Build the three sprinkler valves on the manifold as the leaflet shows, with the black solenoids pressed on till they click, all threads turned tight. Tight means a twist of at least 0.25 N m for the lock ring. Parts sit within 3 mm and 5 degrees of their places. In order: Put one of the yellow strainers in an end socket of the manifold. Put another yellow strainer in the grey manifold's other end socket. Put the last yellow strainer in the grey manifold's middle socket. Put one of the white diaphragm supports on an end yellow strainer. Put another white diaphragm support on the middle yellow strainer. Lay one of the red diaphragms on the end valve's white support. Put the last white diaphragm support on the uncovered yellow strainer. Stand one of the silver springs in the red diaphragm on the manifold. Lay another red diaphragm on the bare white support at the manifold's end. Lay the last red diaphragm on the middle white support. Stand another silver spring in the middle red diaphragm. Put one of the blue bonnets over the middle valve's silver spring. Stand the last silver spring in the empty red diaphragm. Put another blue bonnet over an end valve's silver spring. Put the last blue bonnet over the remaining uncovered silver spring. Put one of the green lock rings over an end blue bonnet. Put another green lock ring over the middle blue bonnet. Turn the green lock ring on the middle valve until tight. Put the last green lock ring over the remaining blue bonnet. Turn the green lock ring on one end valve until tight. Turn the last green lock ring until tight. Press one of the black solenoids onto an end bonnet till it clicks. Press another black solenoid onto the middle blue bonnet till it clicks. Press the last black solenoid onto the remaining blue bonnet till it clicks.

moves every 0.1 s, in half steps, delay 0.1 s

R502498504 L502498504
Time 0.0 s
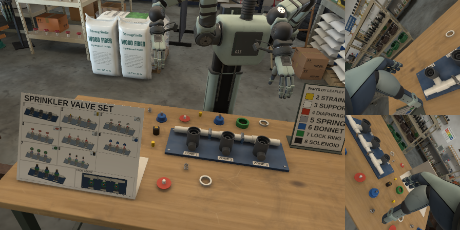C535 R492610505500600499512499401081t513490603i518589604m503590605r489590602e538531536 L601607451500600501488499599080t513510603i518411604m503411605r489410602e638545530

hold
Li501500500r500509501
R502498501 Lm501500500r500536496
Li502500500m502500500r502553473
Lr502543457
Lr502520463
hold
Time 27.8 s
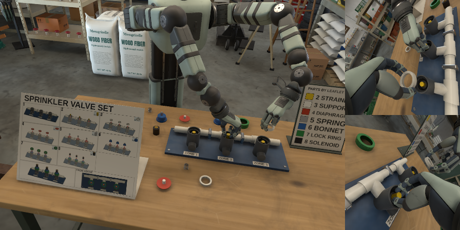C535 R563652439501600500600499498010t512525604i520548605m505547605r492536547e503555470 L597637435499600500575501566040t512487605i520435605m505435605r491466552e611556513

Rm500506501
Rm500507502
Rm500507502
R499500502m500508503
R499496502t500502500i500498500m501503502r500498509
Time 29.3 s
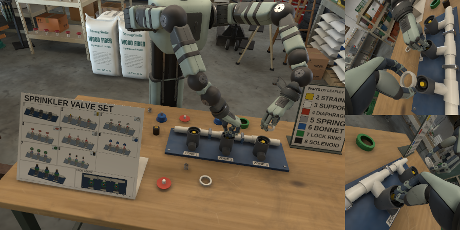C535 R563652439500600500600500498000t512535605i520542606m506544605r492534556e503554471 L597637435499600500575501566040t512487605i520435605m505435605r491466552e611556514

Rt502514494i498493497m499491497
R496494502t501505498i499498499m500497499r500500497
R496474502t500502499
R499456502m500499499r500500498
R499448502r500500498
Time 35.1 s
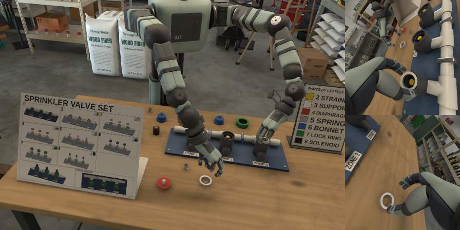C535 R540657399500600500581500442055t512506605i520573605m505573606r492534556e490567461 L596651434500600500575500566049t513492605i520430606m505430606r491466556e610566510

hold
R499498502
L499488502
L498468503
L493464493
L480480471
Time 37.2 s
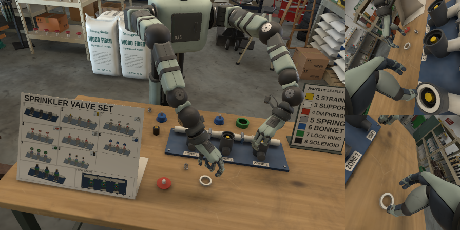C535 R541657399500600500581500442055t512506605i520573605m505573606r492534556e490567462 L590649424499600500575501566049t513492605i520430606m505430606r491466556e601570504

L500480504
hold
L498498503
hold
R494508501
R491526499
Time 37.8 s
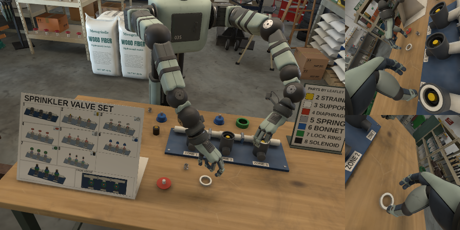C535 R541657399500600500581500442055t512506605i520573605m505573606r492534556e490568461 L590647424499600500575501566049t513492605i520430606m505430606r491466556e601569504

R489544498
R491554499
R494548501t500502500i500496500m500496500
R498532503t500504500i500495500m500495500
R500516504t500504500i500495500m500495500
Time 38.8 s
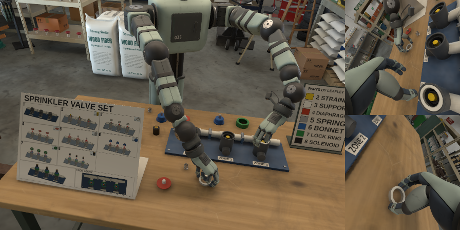C535 R539671398500600500581500442041t513512605i520566605m505566606r492534556e489583462 L590647424499600500575501566049t513492605i520430606m505430606r491466556e601569504

Rt501512498i499493499m500493498
Rt501512498r500500497
Rt501510499m500493499
Rt500506499i500496499m500495499r500500498
Rt500505500i500497500m500496500r500500498
Rt500504500m500497500r500500498
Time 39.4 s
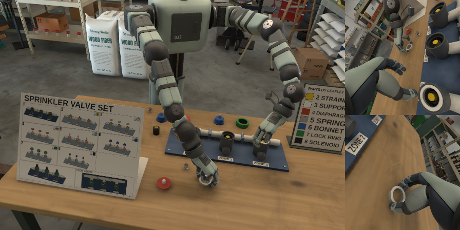C535 R539671398500600500581500442038t513513604i520564605m505564605r492534552e489583462 L590647424499600500575501566049t513492605i520430606m505430606r491466556e601569504

Rt500503500i500498500r500501498
R497492505t500502500i500499500m500498500r500501500 L498492503t500497500i500503500m500504500
R497482505r500500502 L497480505t500494500i500506500m500507500
R500460504498498499500 L493466515t500491500i500509500m500510500
R504438509500494500500t500502500r500499502 L487458529t500490500i500505500m500506500
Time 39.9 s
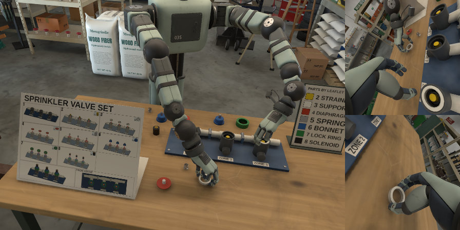C535 R539667398500600500582500442040t513512605i520564605m505564606r492534552e489577461 L590643425500600500575500566038t513487605i520435606m505437606r491466556e602565505

R509426520500490500500r500500502 L478466552t500496500i500505500m500505500e532452529
R517428537500486500500 L466486575t500496500i500504500e542456542
R527436552500486500500r500500501 L458504592t500496499i500505499m500503499
R536448567501486498500 L454514598t500498500i500502500m500501500
R542456577501486498500m500499500 L452518597
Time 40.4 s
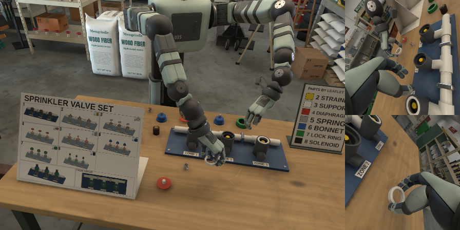C535 R545650409500600500588499452040t513511605i520564605m505564606r492534554e492557464 L580641444500600499575501566024t513479604i520442605m505442605r491466556e613552517

R542460580500488500500t500502500 L447518594t500501500i500499500m500499500
R544462581502488501500r500500501 L441518588
R544462581502486501500 L435520582e510502511
R542462577500486500500 L428520575e503510499
R538466572500488500500e509466524 L422520570502498501500
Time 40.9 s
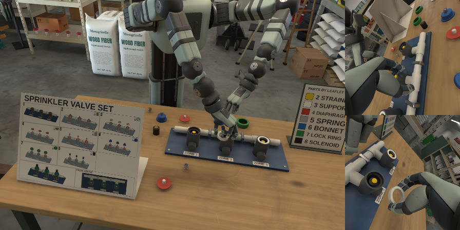C535 R557640430500600500593500464040t512511605i520564605m505564606r492534555e500542474 L564646467500600499575501566026t513480604i520441605m505441605r491466556e617550522

R530474558500490500500e497476512 L417518562
R518482539501494498500 L410518555
R508490521501496498500 L405518552
L401518547
L405518545
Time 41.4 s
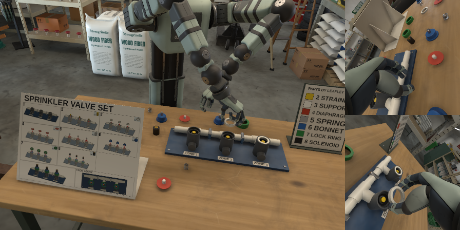C535 R563636440500600500595500469040t512511605i520564605m505564606r492534555e500537477 L540651482500600500575500566026t513480604i520441605m505441605r491466556e608553511

L408518542
L424514536
L448508524
L473504514
hold
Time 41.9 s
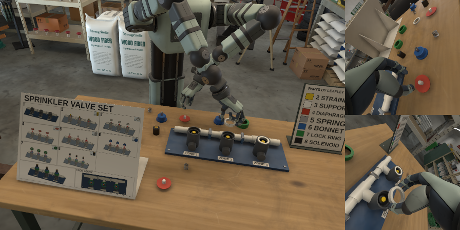C535 R562636439501600500595499469040t512511605i520564605m505564606r492534555e500537476 L523655489500600500575501566026t513480604i520441605m505441605r491466556e594557501

L498500503
hold
hold
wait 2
R499498502 L500500500
hold
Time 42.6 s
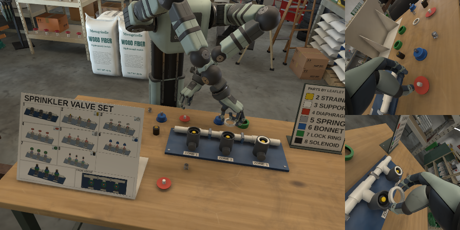C535 R562636439500600500595499469040t512511605i520564605m505564606r492534555e500537476 L523655490499600500575501566026t513480604i520441605m505441605r491466556e593557501

hold
hold
R501520498 L498518499
R505544496 L499540497e508542495
R505558496 L500554496e508554495
R503556499 L500556496t500498500i500502500m500501500e499554494
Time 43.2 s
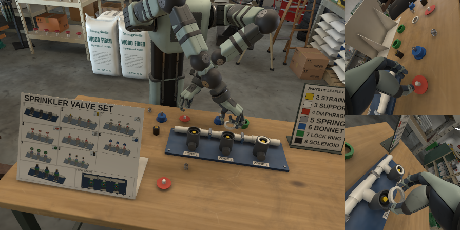C535 R563642439501600500595499469040t512511605i520564605m505564606r492534555e502544474 L523661489499600500575501566026t513480604i520441605m505441605r491466556e594565500

R501540503e499538486 L497544501t500495500i500505500m500505500e499542497
R498520503t500501500 L498528503t500495500i500505500
R498506503i500499500m500499500 L498512503t500495500i500505500m500505500
Rt500499500i500501500m500501500 Lt500496500i500505500m500505500
R499500502 Lt500496500i500505500m500505500
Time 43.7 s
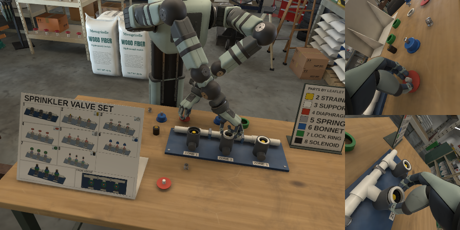C535 R564650438501600500595499469040t512511605i520564605m505564606r492534555e502549472 L523669489500600500575500566015t513475605i520447605m505447605r491466556e593572500

Rt500499500i500502500m500502500 L500500500t500496500i500506500m500505500
Rt500498500 Lt500496500i500506500m500505500
Rt500496500i500503500m500504500 Lt500499500m500505500
Rt500496500i500504500 Lt500501500i500500499m500503500
Rt500498500i500504500m500504500 Lt500493498i499504499m500502499r500500499
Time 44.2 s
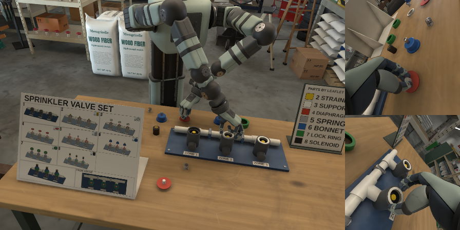C535 R564650438501600500595499469047t512508605i520567605m505568606r492534555e502549472 L523670488500600500575501566006t513472605i520453606m505453606r491466556e593572500

Rt500501500 Lt501486496i499506498m500503498r500500498
Lt501487496r500500497
Rr500500501 Lm500504498
Lt501490497r500500498
R499496502 L499496502r500500498
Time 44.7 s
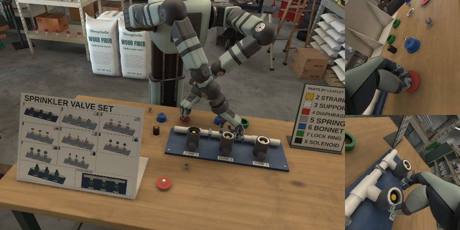C535 R564650438501600500595499469050t512508605i520570605m505571606r492534555e502549472 L523670489500600500575500566004t513470604i521454606m505453606r491466553e593572500

R498486503 L499486502r500500498
R495472504t500498500i500503500m500502500 L502470501
R487454506 L514452499r500499498
R475444510 L531442495
R454456518 L561450485
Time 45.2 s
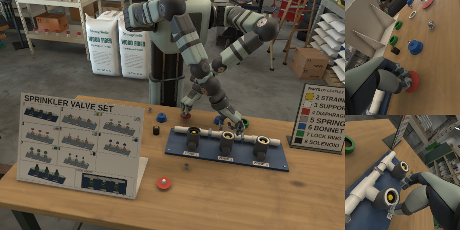C535 R562643439501600500595499469053t512507605i520572605m505572606r492534556e500541474 L525662488499600500575501566004t513470605i521454606m505453606r491466550e597562502

R432476526 L586464478m499505497r500499498e574460555
R414496529 L598470473e578468564
R402510534 L601472473e568470565
R396516535 L597472468e554472561
R395516537 L592472465e541476556
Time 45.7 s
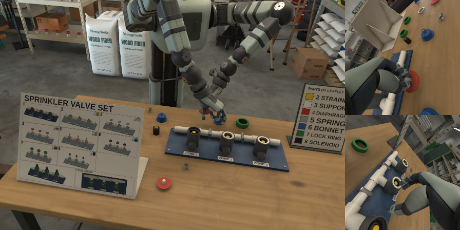C535 R540640446501600499595499469054t512506605i520573605m505572606r492534556e488531473 L550652481499600500575501566003t512470604i521454606m505454605r491464548e616552519

R395516537 L587472457e528482543
R396516535 L582472450e520482533
R397516533 L579472443t502490497m500503499r500499499e508490517
R398516536 L574472437t502489496i498507497m500504498e501494506
R398516536 L567472429499500497500t503488496e492498490
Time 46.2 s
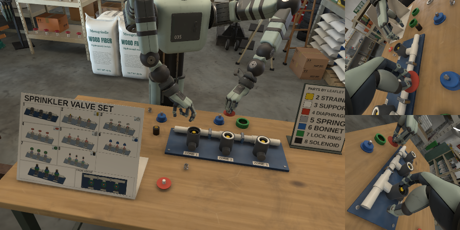C535 R512645455501600499595499468054t512506605i520573605m505572606r492534556e470531469 L573645468499600500575501566003t512470604i521454606m504454605r491464547e620548527

R395518537 L561472423t503487495i498508496m500505497
R395516537 L557472418t503486495
R397516538 L555472414
R398516536502498501500 L552474419t502487495
R400516537 L548476429i497509497
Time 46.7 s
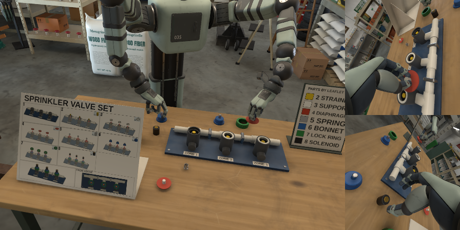C535 R484649465500600499595499468054t512506605i520573605m505572606r492534556e446536467 L590638445500600500575500566002t513469604i521454605m505454604r491464547e615551519

R400516537500500500500 L537480448
R400516537 L522488469
R398516536 L511494486
R398516536
R404514535
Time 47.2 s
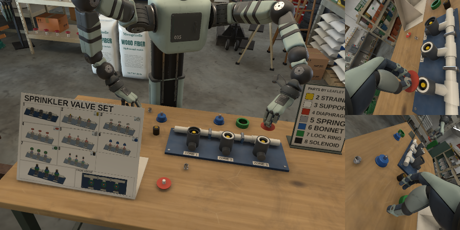C535 R456654474500600499595499469054t512506605i520573605m505572606r492534556e426542474 L597635435500600500575500567002t513469604i521453606m505454604r491464547e611555514

R416512530
R439510523
R463506515
R483502508 L502498504500502500500
hold
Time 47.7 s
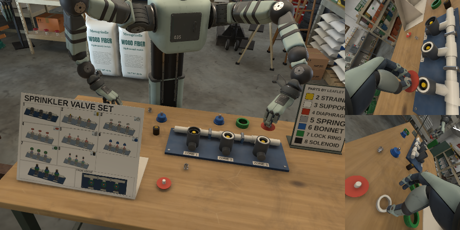C535 R439657480500600499595500469054t512506605i520573605m505572606r492534556e419545477 L597635435500600500575500567002t513469604i521453606m505454604r491464547e611555514

hold
hold
hold
hold
R503498502
L502498504
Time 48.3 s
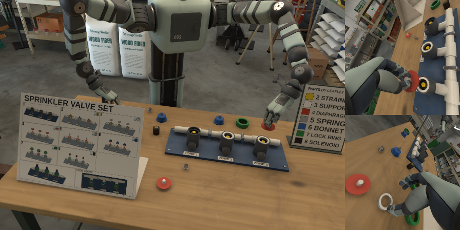C535 R439657480500600500595500469054t512506605i520573605m505572606r492534556e419545477 L597635435500600500575500566002t513469604i521453606m505454604r491464547e611555514

hold
Li497510496
hold
hold
R496518500
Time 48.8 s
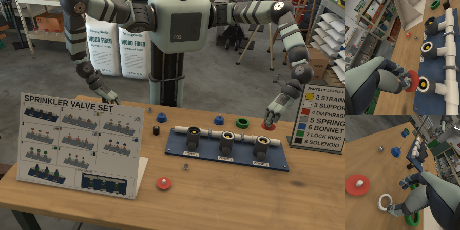C535 R439657480500600500595500469054t512506605i520573605m505572606r492534556e419545477 L597635435500600500575500566003t513469604i520453606m504454604r491464547e611555514

R488540497
R489552498
R494554499i499498500m500498500
R497544501500500500500t500503500i499495500m500495500
R501526503i500495500 Lt501487496m501504499
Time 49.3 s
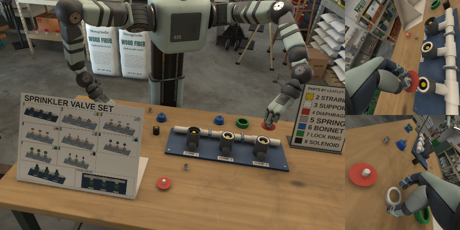C535 R437670479500600500595500469051t512507605i520571605m505570606r492534556e412556478 L597635435500600500575500566003t513469604i520453606m504454604r491464547e611555514

R501510503i500495500m500495500
R501502503t500503500i500496500
hold
Rt500503500
Rt500503500
Rt500502499i500498500m500497499
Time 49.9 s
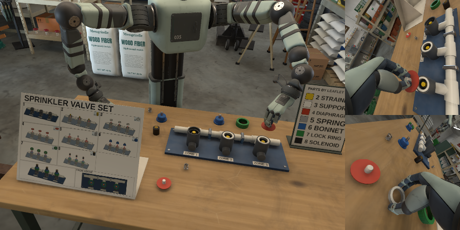C535 R437671479500600500595500469042t513511605i520565605m505567606r492534556e411558479 L597635435500600500575500566003t512469604i520454606m506453606r491464547e611555514

Rt500507499i500495500m500494499r500500498
Rt501512498i500492499m500492498
Rm500495499r500500497
Rt501510499m500495499 Lt503487495m499506497
Rt500507499i499495499m500496499r500500498
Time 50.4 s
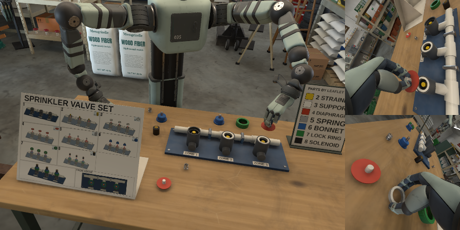C535 R437671479500600500595500469038t513513604i520563605m505563605r492534553e411558479 L597635435500600500575500566003t512469604i520454606m506453605r491464547e611555514

Rt500505500i499496500m500497500r500500498
R501496503t500503500i499497500m500498500r500500498
R501484503t500503500m500499500r500501499
R504470500t500503500i500498500
R519452495t501502500r500500502
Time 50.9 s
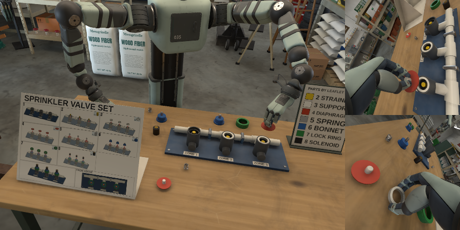C535 R437668479500600500595500469040t512511605i520563606m505563605r492535551e413555478 L597635435500600500575500566003t513469604i520453606m505453605r491464547e611555514

R534442490
R562448479r500499502
R587462469t500502500
R598470466r500500501
R598472466r500500501
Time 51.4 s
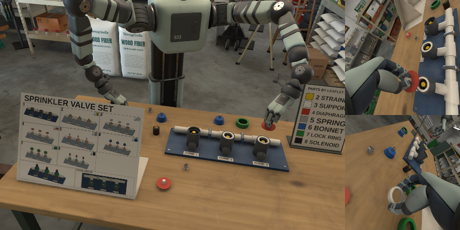C535 R455656472500600500595500469040t513510605i520563606m505563605r492534553e426543473 L597635435500600500575500566003t513469604i520453606m505453605r491464547e611555514

R597470464
R599470465r500500501
R599470465
R598472466
R599470465
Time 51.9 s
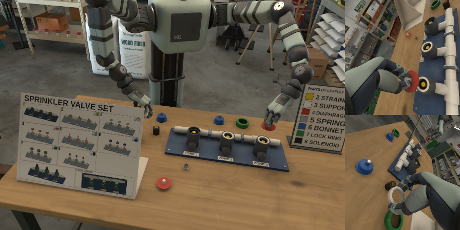C535 R482649462500600500595500469040t513510605i520563606m505563605r492534554e445535468 L597635435500600500575500566003t513469604i520453606m505453605r491464547e611554514

R599470465
R597470464
R597472464
R597470464
R596470465
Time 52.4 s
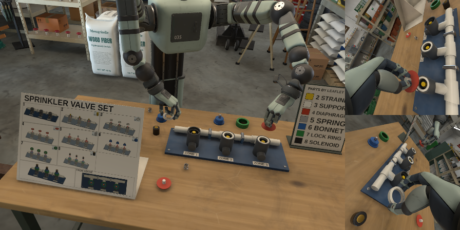C535 R509641452500600500595500469040t513510605i520563606m505563605r492534554e467528470 L598635435500600500575500566003t513469604i520453606m505453605r491464547e611554514

R591472467
R583476469
R560482478
R536488487
R515492495
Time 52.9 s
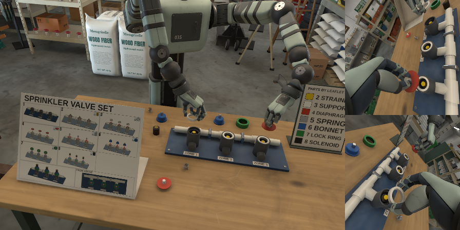C535 R529636444501600500595500469040t513510605i520563606m505563605r492534554e479527473 L598635435500600500575500566003t513469604i520453606m505453605r491464547e611554514

hold
R497498501497500501500
hold
hold
hold
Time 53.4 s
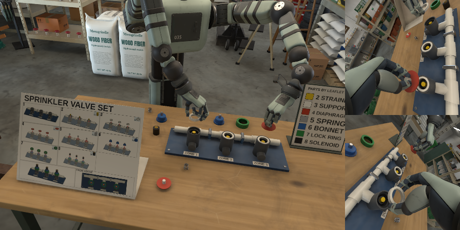C535 R529635444500600499595500469040t513510605i520563606m505563605r492534554e480527474 L598635435500600500575500566003t513469604i520453606m505453605r491464547e611554514

Li497511495
R496500502
R494500501
hold
hold
hold
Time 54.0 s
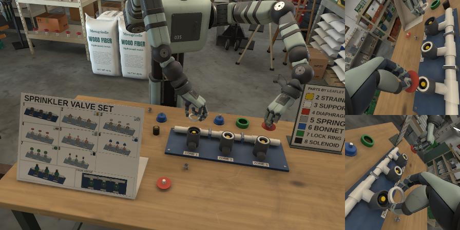C535 R529636444500600499595500469040t513510605i520563606m505563605r492534554e480527473 L598635435500600500575500566003t513470604i520454605m505454605r491464547e611554514

R503520499
R506542499
R504556498
R501556498
R500540500500500500500
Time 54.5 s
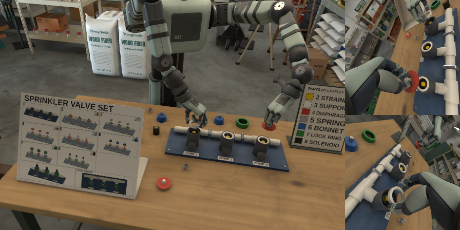C535 R530647443500600500595500469040t513510605i520563606m505563605r492534554e482536468 L598635435500600500575500566003t513470604i520454605m505454605r491464547e611554514

R499520502t500501500i500499500
R498508503m500499500
Rt500499500i500501500m500501500
R499500502
Rt500499500i500501500m500502500
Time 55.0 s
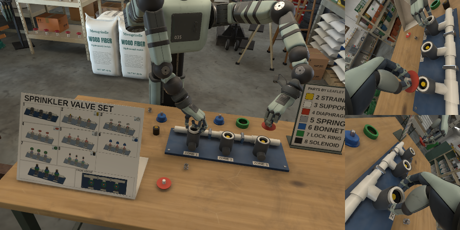C535 R530650443500600500595500469042t513509605i520564606m505564605r492534554e483539467 L598635435500600500575500566003t513470604i520454605m505454605r491464547e611554514

Rt500499500i500502500m500502500
Rt500497500i500503500m500504500
Rt500497500i500505500m500506500
Rt500499500i500506500r500500501
Rt500501500i500504500 L498500503
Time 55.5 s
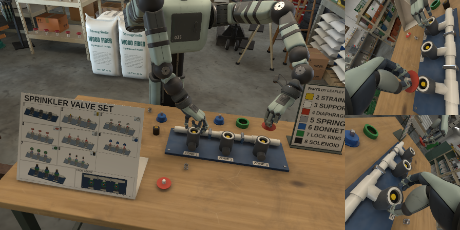C535 R530650443500600500595500469050t513507605i520569606m505569605r492534554e483539467 L598635435500600500575500566003t513470604i520454605m505454605r491464547e611554514

L496516500
Ri500500499 L495538497
L494554494
L496558495
L497548501
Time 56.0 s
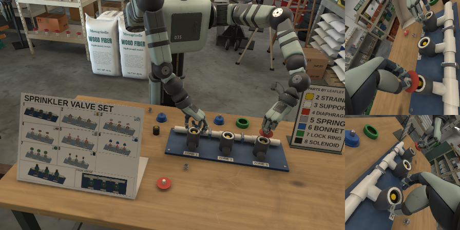C535 R530650443500600500595500469050t513508605i520570605m505570605r492534555e483539467 L597646434500600500575500566003t513470604i520454605m505454605r491464547e610562511

L498532503t503489497i498509497m500504498
L498514503t501495499i499504499m500502499
L498504503t500501500i500500499m500499500
L499500502i500500499
Li500499500m500499500
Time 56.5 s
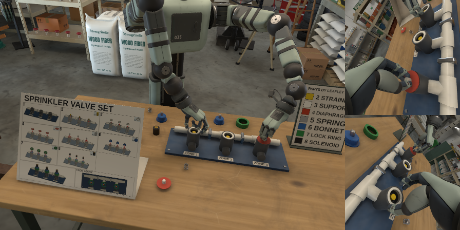C535 R530650443500600500595500469050t513508605i520570605m505570605r492534555e483539467 L597650434500600500575500566006t513471605i520452605m505453605r491464547e609565510

Lt500501500m500499500
Lt500502500i499498500m500497500
Lt500506499i500493499m500492500r500501502
Lt500506500i500492499r500502505
Lt500503500i500495500r500502505
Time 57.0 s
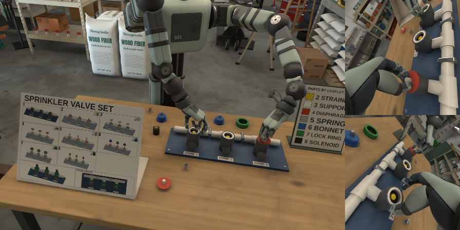C535 R530650443500600500595500469050t513508605i520570605m505570605r492534555e483539467 L597650434500600500575500566017t512476604i520446605m505446605r491465549e609566510

Lr500501505
L496498502r500501504
Li500501500
Lr500500502
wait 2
R499486502 L498484503
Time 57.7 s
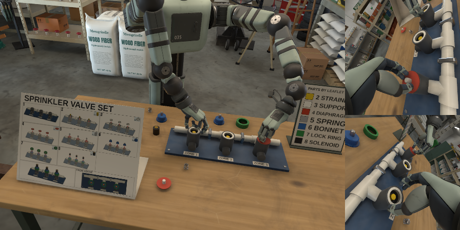C535 R530650443500600500595500469050t513508605i520570605m505570605r492534555e483539467 L597650434500600500575500566019t513477604i520445605m505445605r491466555e609565510

R493474503500498500500t500501500i500498500m500498500 L495468504
R474468508500496500500t500505500i500494500m500495500 L489450510500504500500
R451470515500494500500t500508500i500491500m500492500 L475444518500508500500t500502500i500498500m501498500
R425486522500494500500t500510500i500495500m500495500 L447464533500510500500t500505500i500495500m501495500e506464513
R404502526501492498500t500504500i500495500m500495500 L420492550500512500500
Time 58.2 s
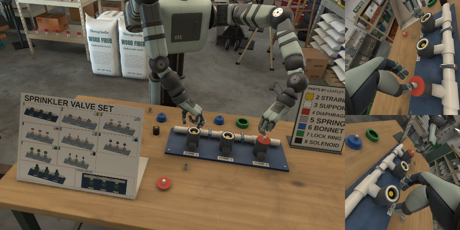C535 R523644445500600499596500472038t513513605i520563605m505564605r492534555e476532469 L593640436500600500578500563021t512478604i520444605m505443605r491466555e611556513

R396510528501492498500t500504500i500496500m500495500 L407508556500514500500
R396512528500492500500t500501499i499500500m500499500 L404514556500514500500
R397512531502492501500t500507499i499498500m500497500r500500499 L403514558500512500500
R402510534502492501500t500502500m500499500r500500501 L408512558500512500500
R407510541500492500500t500504500m500497500r500499500 L408512558502514501500
